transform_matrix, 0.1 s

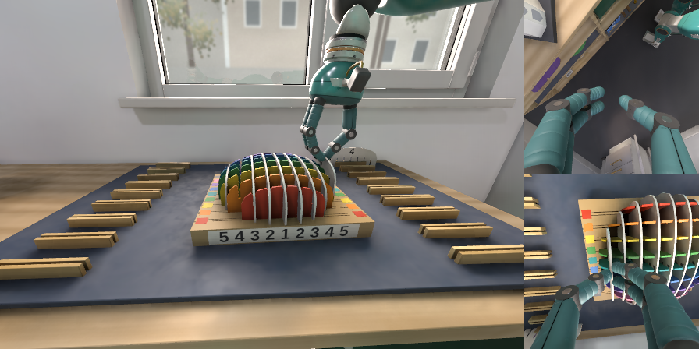R 466 -263 117, 2 8 -100, 28 96 9, 0, tips 0 -8 145, 12 8 146, -12 8 146. L 243 477 259, 5 2 -100, -90 -44 -6, 20, tips 0 19 145, 12 -18 147, -12 -18 147. Base. Head -21 21. Camera 185 -33 205, 87 -33 -36, -35 -94 0
right matrix: -0.960 0.281 0.017 0.466 0.281 0.956 0.085 -0.263 0.007 0.086 -0.996 0.117; gripper: 0.000; thumb: 0.000 -0.008 0.145; index: 0.012 0.008 0.146; middle: -0.012 0.008 0.146
left matrix: 0.441 -0.896 0.054 0.243 -0.897 -0.441 0.022 0.477 0.004 -0.058 -0.998 0.259; gripper: 0.020; thumb: 0.000 0.019 0.145; index: 0.012 -0.018 0.147; middle: -0.012 -0.018 0.147
base: 0.000 0.000 0.000
head: -0.358 0.367

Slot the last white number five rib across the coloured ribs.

right matrix: -0.960 0.281 0.017 0.467 0.281 0.956 0.085 -0.262 0.008 0.086 -0.996 0.112; thumb: 0.000 0.000 0.142; index: 0.012 0.001 0.144; middle: -0.012 0.001 0.144
left matrix: 0.441 -0.896 0.054 0.244 -0.897 -0.441 0.022 0.477 0.004 -0.058 -0.998 0.259
head: -0.356 0.367
